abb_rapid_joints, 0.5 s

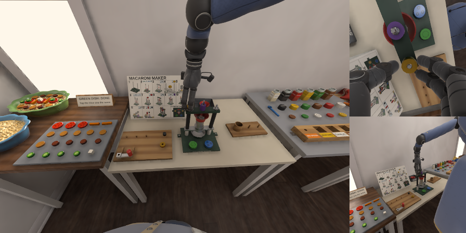R joints 135 20 -116 118 -62 32 18, 615 1 246, 0 1 -100, -98 20 0, 32, tips 0 -28 177, 15 26 178, -15 27 178. Torso joints 544. Head 8 42. Camera 139 8 587, 74 10 -67, 14 -99 0
MoveAbsJ [134.7,19.9,-115.7,118.0,-62.1,32.5,18.4], vmax, fine, tool0;
g_MoveTo 32.2;
Set_thumb [0.0,-28.1,176.8];
Set_index [15.2,26.4,177.8];
Set_middle [-15.2,26.8,177.8];
Set_torso [544.2];
Set_head [7.9,41.8];

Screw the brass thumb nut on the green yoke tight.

MoveAbsJ [137.8,18.1,-120.2,118.5,-56.5,33.2,-37.0], vmax, fine, tool0;
g_MoveTo 23.5;
Set_thumb [0.0,-22.2,176.8];
Set_index [15.2,22.4,177.8];
Set_middle [-15.2,22.8,177.8];
